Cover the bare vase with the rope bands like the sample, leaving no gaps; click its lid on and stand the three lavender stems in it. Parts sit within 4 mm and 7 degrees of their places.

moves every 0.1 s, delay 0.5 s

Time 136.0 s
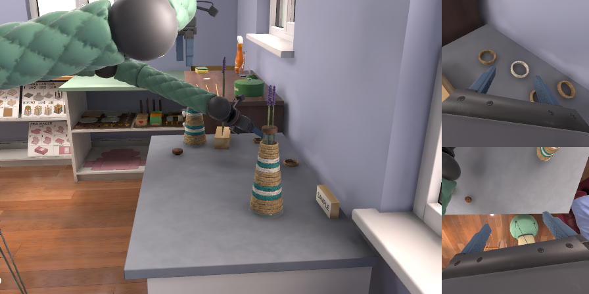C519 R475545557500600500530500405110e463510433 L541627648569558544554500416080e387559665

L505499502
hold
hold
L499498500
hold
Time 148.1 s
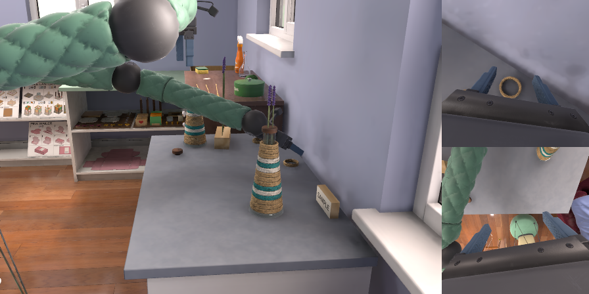C519 R475545557500600500530500405110e463510433 L570631612572557539547500412076e413566631

L498498501
L497498502e504504490
Le504503490
hold
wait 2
L499506500
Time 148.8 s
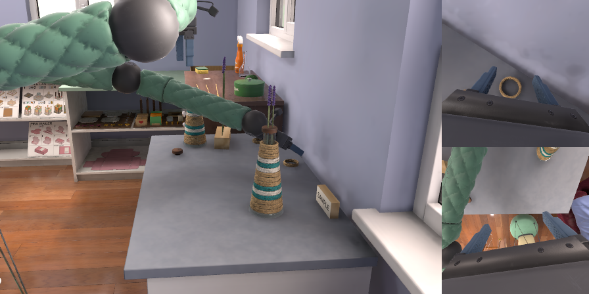C519 R475545557500600500530500405110e464510433 L570631612572557539547500412076e413566631

L499515500
L498522500
L499521500
L499516499
L498510499
hold
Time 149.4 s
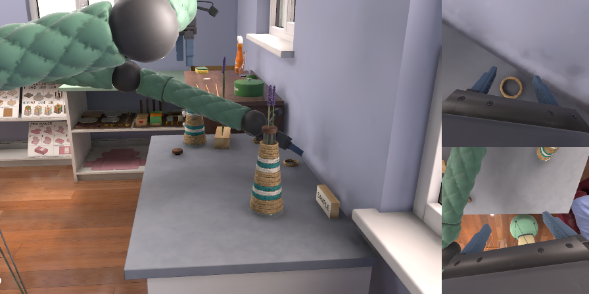C519 R475545557500600500530500405110e464510433 L569631613572557539547500412076e413566631

L498500500
hold
L499498500500501500471
hold
hold
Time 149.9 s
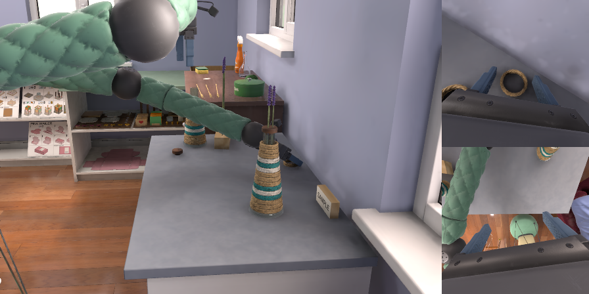C519 R475545557500600500530500405110e464510433 L569642613572557539547500412076e413571628

hold
hold
hold
L498494500
L497486500
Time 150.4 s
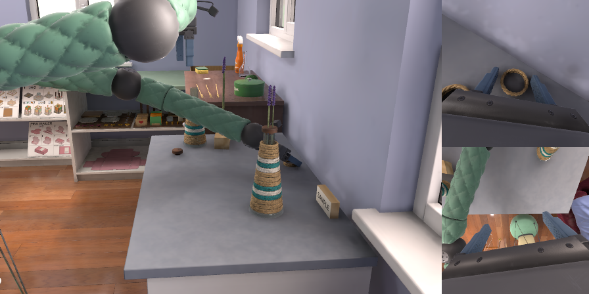C519 R475545557500600500530500405110e464510433 L569642613573557538546500411058e413571628

L491476504500499500500
L480469509500498500500
L469465516500497500500e486483529
L463463519499496500500
L459464521499496500500
L458466521500496501500
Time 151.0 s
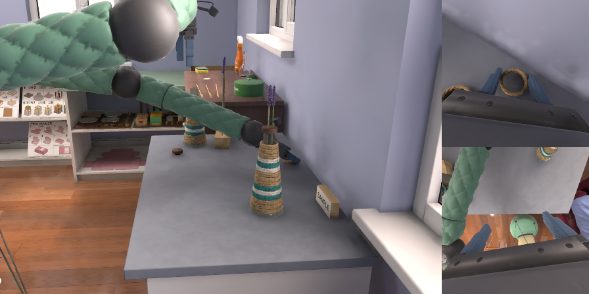C519 R475545557500600500530500405110e464510433 L569640613573557538546500411056e413570629

L457467521500496501500
L457466519500495500500
L456466519500495500500
L456466518500495500500
L456466519500495501500e474484524
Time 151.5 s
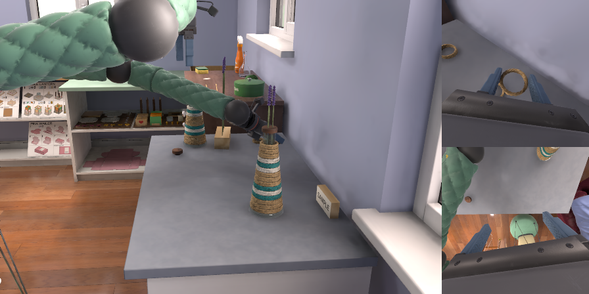C519 R475545557500600500530500405110e463510433 L552622621571557542552500414056e403560648

L456467518500495501500e476484521
L456465519500495500500
L456469519500495500500
L456468523500495500500
L457470525500495501500
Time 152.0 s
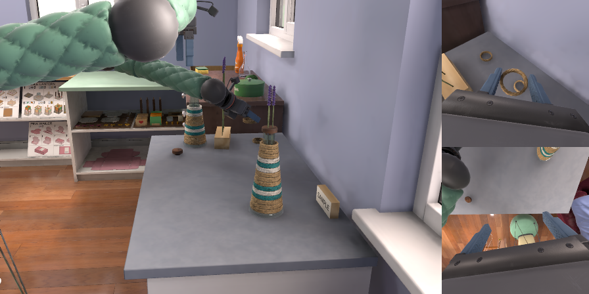C519 R475545557500600500530500405110e464510433 L530605632567557548558500419056e386551667

L457472529500495501500
L458476531500495501500
L459480534500494500500e465493517
L462484534500494500500e468494514
L466488532501495500500
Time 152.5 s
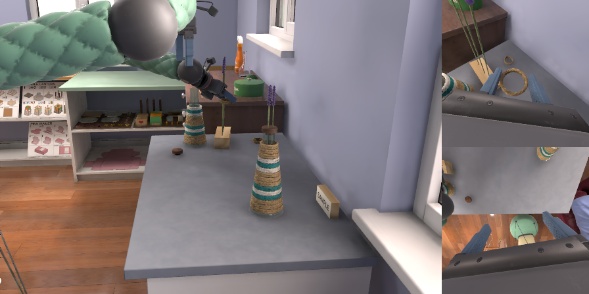C519 R475545558500600500530500405110e464510433 L508589643563557553565499424056e369543681

L472494528501496501500
L478496523500497500500
L482499518500498500500
L486501513500498500500
L490501509
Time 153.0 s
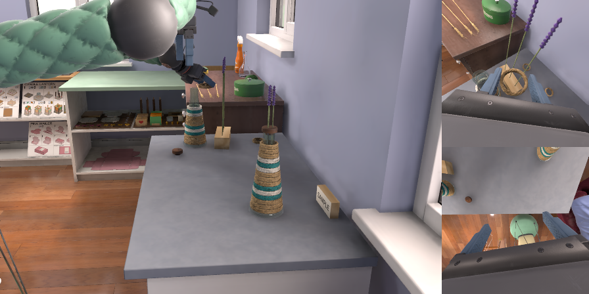C519 R474545558500600500530500405110e464510433 L488579660558557558571499430056e349537691

L494500504
L497499501
hold
L499498499
hold
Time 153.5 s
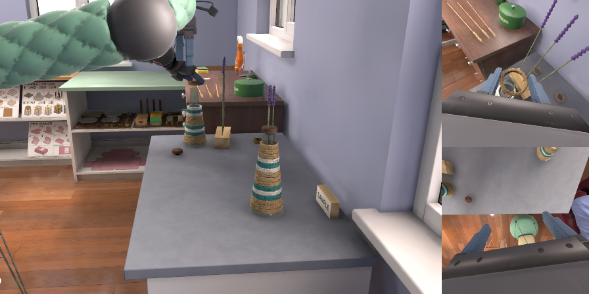C519 R475545558500600500530500405110e464510433 L479579670555557561574500433056e336538696

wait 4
L500498497
hold
hold
hold
L499506498
L499516498
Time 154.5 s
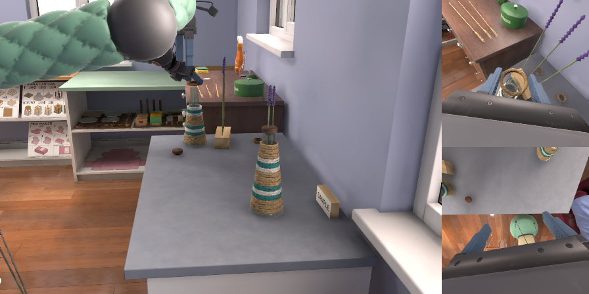C519 R475545558500600500530500405110e464510433 L477579672555558561574500433056e335538696

L500529499e510511497
L500537500e510512497
Re501503506 L499537499
L499528498
L499518498
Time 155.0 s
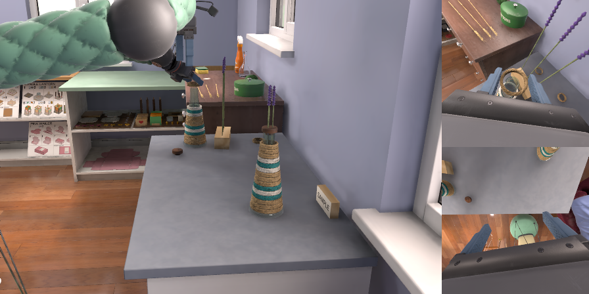C519 R474545557500600500530500405110e464510433 L477581671555558561574500433056e335539696

L499510499500500500517
L499504498
L500500498
hold
hold
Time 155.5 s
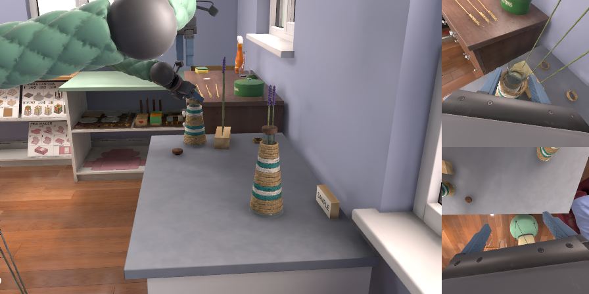C519 R475545558500600500530500405110e463510433 L478598671555558561575500433056e337543696

hold
hold
L499498499
hold
hold
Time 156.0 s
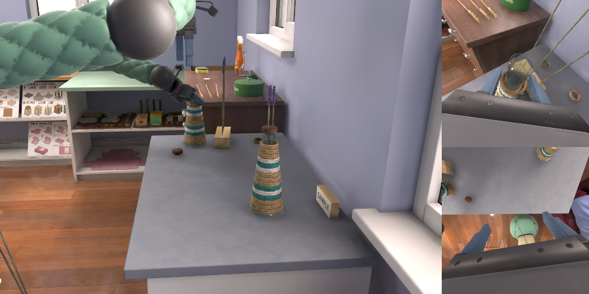C519 R475545558500600500530500405110e463510433 L477600672554557561575500433056e337545695

hold
L494493493
L490487486500499500500
L488484475500497500500
L491485465501494500500
L504493460501491500500
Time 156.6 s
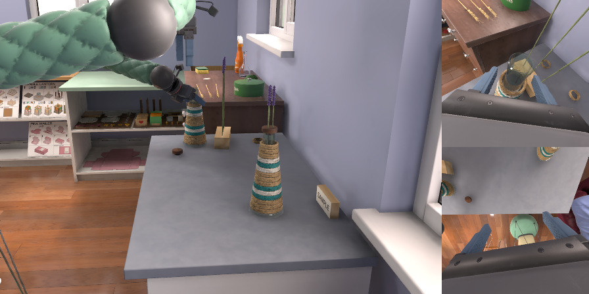C519 R475545558500600500530500405110e463510433 L477601671554558561575500433073e337545695

L520500459500488500500
L536508464500488500500
L545510471500490500500
L550510480500491500500e562509465
L551509487500492500500
